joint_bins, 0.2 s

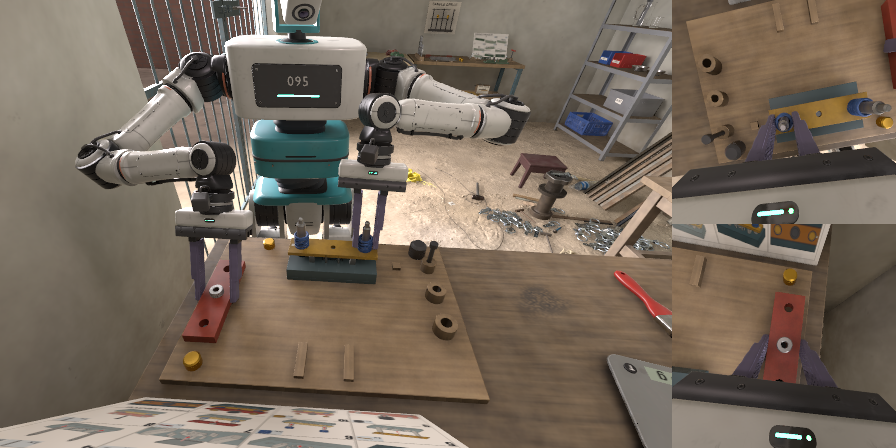R joints 57 37 -64 115 -136 98 71, 501 -163 912, 41 -6 -91, -13 -99 0, 56. L joints 82 43 -79 123 -106 92 68, 428 137 974, 25 -5 -97, -18 -98 0, 30. Torso joints 387. Base. Camera 920 21 1390, -80 8 -60, 8 100 3

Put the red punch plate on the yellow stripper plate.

128 128 128 128 128 128 128 91 128 128 128 128 128 128 128 92 128 128 128 128
